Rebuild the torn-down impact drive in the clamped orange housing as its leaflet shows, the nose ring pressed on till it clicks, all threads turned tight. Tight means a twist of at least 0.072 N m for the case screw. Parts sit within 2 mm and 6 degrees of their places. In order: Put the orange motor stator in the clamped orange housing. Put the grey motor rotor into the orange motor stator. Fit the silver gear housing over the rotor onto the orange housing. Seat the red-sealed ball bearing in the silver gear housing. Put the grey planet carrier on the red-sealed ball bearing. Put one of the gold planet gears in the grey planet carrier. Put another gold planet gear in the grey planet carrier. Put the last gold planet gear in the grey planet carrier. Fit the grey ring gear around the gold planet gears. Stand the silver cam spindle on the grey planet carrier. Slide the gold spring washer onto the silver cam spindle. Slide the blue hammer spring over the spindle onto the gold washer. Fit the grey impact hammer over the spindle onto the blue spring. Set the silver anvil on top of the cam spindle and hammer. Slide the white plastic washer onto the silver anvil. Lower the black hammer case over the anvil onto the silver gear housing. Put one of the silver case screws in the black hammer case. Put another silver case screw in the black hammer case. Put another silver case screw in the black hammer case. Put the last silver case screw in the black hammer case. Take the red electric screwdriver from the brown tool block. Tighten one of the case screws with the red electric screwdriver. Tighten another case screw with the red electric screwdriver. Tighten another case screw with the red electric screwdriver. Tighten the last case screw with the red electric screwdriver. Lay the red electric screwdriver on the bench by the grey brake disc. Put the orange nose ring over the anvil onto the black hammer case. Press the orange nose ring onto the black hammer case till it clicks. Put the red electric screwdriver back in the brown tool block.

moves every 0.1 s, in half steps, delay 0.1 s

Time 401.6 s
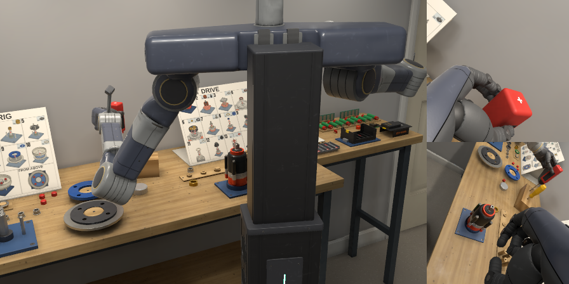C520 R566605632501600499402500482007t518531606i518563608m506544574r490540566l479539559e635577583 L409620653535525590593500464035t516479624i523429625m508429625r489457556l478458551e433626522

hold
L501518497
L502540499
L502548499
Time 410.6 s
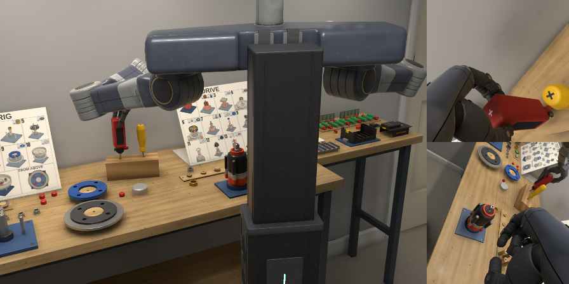C520 R567605632501600499402500482007t518531606i518563608m506544574r490540566l479539559e636577583 L412629655465593487535500406036t515478624i524427626m507426625r490459556l478459551e413583562

L500498496500536500500
L502498495502536499500
L502498495502538499500e487498473
L502498495502538499500
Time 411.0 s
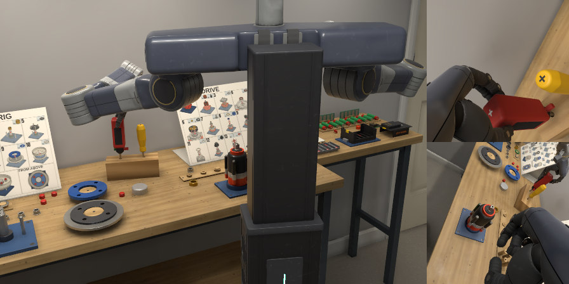C520 R566605632501600499402500482007t518531606i518563608m506544574r490540566l479539559e636577583 L411628655463593497507500400036t515478624i524427626m507426625r490457556l478459551e409584555

L500498496501536502500
L500498496501536502500
L500498496502536499500
L500498496502536499500
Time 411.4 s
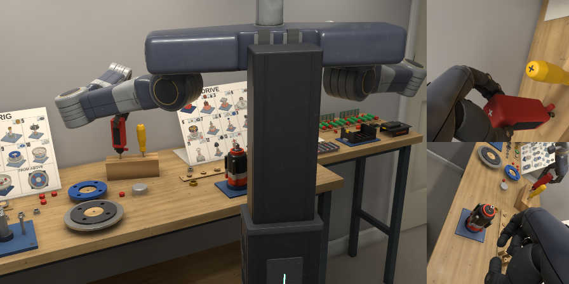C520 R566605632501600499402500482007t518531606i518563608m506544574r490540566l479539559e636577583 L411628655463593508479500402036t515478624i524427626m507426625r490457556l478459551e407584549

L500498496500536500500
L500498496500538500500
L501498497502538499500
L500498496502536499500
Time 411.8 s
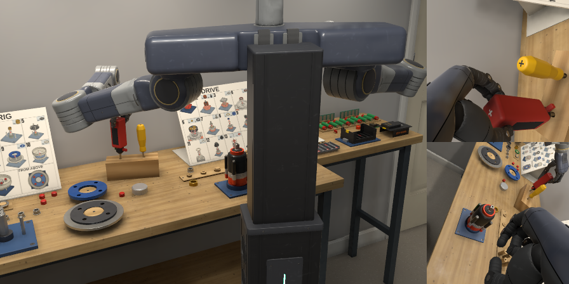C520 R566605632501600499402500482007t518531606i518563608m506544574r490540566l479539559e635577583 L411629655467593518453500412036t515478624i524427626m507426625r490457556l478459551e407585547

L500498496500536500500t504480495m499510497e505504509
L501498497500538500500
L501498497501538502500
L500498496503538501500
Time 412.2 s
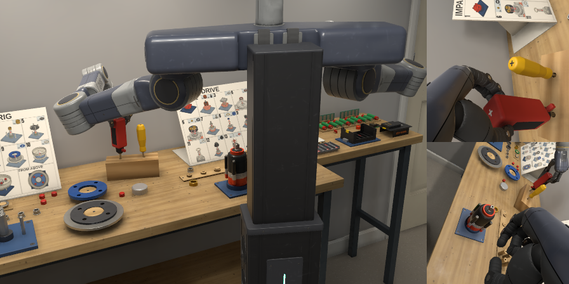C520 R566605632501600499402500482007t518531606i518563608m506544574r490540566l479539559e635577583 L411628654474593526430500428036t516478624i524427626m506426625r490457556l478459551e408587548

L500498496502536499500
L500498496500536500500
L501498497500538500500
L499498498500536500500
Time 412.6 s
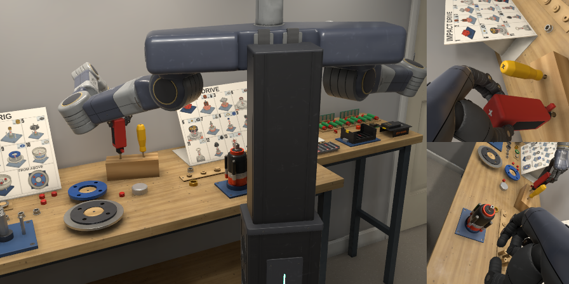C520 R566605632501600499402500482007t518531606i518563608m506544574r490540566l479539559e636577583 L411628654481593533413500451036t516478624i524427626m506426625r490457556l478459551e409587552

L499500498500534500500e513480541
L500500496502534499500
L500498496502528499500
L501498497500520500500
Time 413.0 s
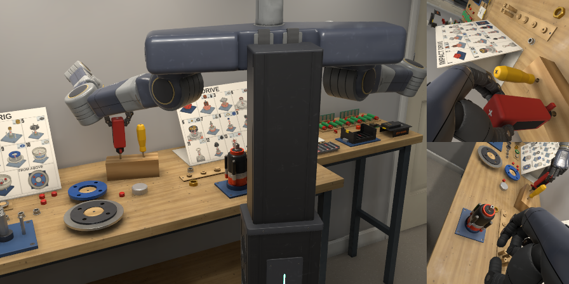C520 R566605632501600499402500482007t518531606i518563608m506544574r490540566l479539559e636577583 L411628654491593537403500476036t516478624i524427626m506426625r490457556l478459551e412584560

L502498499500512500500
hold
hold
hold
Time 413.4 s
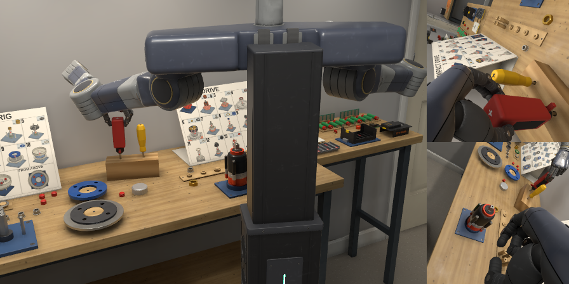C520 R566605632501600499402500482007t518531606i518563608m506544574r490540566l479539559e636577583 L411628654494593537401500486036t516478624i524427626m506426625r490457556l478459551e414582564

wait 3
L505498497t502480495
hold
hold
Lt502483496i499510498m500508498
Lt501493499i500504499m500503499
Lt500501500i500499500m500499500
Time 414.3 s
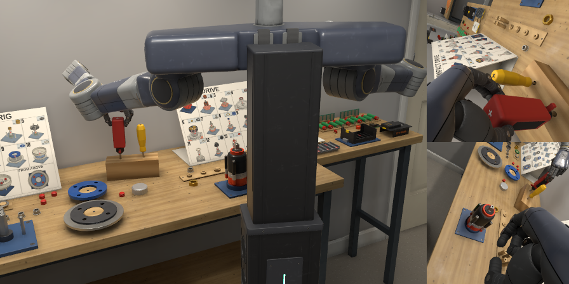C520 R566605632501600499402500482007t518531606i518563608m506544574r490540566l479539559e636577583 L411628654494593537401500485036t516478624i524427626m506426625r490457556l478459551e414582564

Lt500502500i500498500m500498500
Lt500502500i500497500m500497500
L501498497t500503500i500496500m500496500
L501498497t500510500i500490500m500491500r500501504l500501503
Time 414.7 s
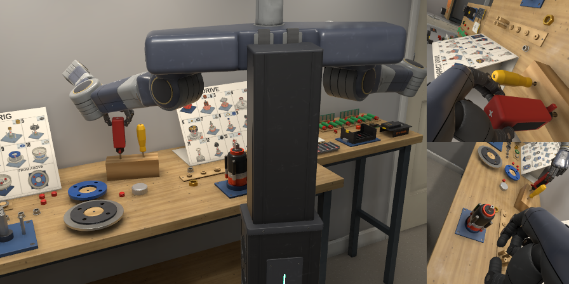C520 R566605632501600499402500482007t518531606i518563608m506544574r490540566l479539559e636577583 L411628654495593537401500485042t515482624i524425626m506424626r490457556l478459551e414582564

Li500492500
Lt500506500r500502507l501502506
Ll501501503
L501496497r499500503l500500503
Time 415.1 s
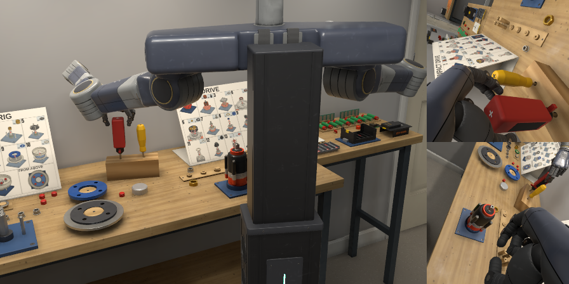C520 R567605632501600499402500482007t518531606i518563608m506544574r490540566l479539559e636577583 L411628654495593537401500486059t515491624i524416626m507416625r490459560l478460555e414582564

L501480490r500500502l500500502
L505460484r500500502
L505446479l500500502
L505442477r500500502l501500501e484478484
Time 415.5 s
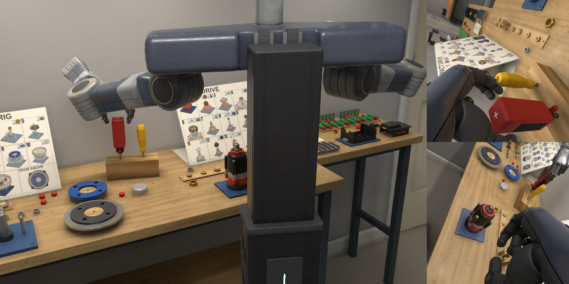C520 R566605632501600499402500482007t518531606i518563608m506544574r490540566l479539559e636577583 L411624653495593537401500485060t515491624i524415626m507415625r490459565l478461558e412581562

L514444467496494497500l501500501e481484469
L530448456493488495500e478492455
L547454444488482495500e477498442
L558460436484476493500e479500441
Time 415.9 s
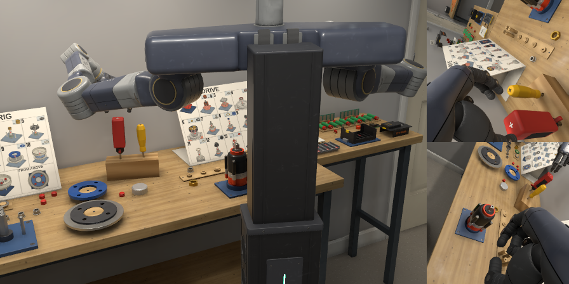C520 R566605632501600499402500482007t518531606i518563608m506544574r490540566l479539559e636577583 L415612646494594535402501481060t515491624i524415626m507415625r490459566l479461559e408578554

L566468434484472491500
L570474436484472491500
L577488441484474491500
L584500449484474491500e494500469
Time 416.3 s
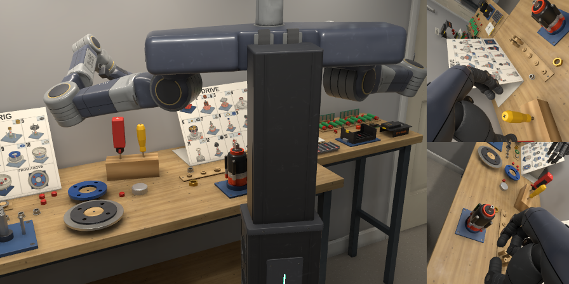C520 R566605632501600499402500482007t518531606i518563608m506544574r490540566l479539559e635577583 L428605632494597522408503462060t515491624i524415626m507415625r490459566l479461559e404579541

L587512459484476491500e496502477
L588520465484476493500e499504489
L587522468486478492500e501504497
L583522468487480493500e500504500
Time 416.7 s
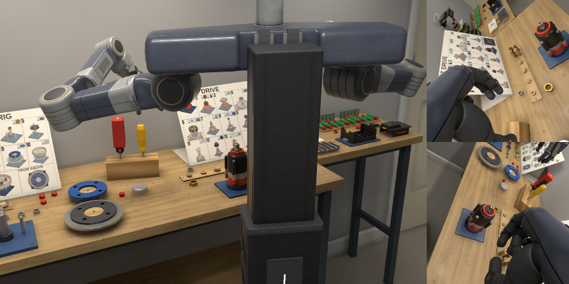C520 R567605632501600499402500482007t518531606i518563608m506544574r490540566l479539559e635577583 L447608622496599509417502444060t515491624i524415626m507415625r490459566l479461559e403580535

L570520473490482494500e501502506
L555514479493486495500
L532506487495492496500
L511502494
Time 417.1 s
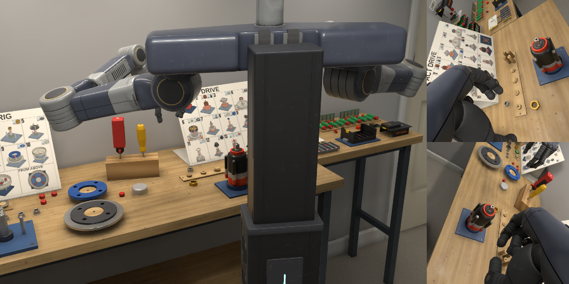C520 R567605632501600499402500482007t518531606i518563608m506544574r490540566l479539559e635577583 L463612616500600501425501434060t515491624i524415626m507415625r490459566l479461559e403580536

hold
L499500498500500500500
hold
hold
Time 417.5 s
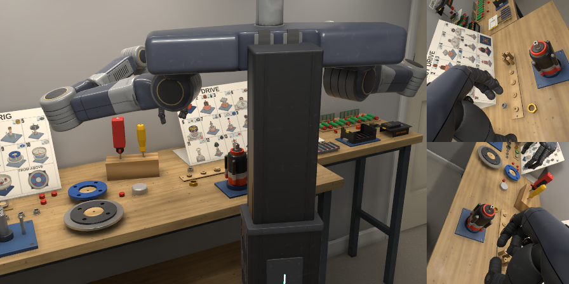C520 R567605632501600499402500482007t518531606i518563608m506544574r490540566l479539559e635577583 L464613616501600500426501433060t515491624i524415626m507415625r490459566l479461559e403580536

hold
L501498497
hold
hold
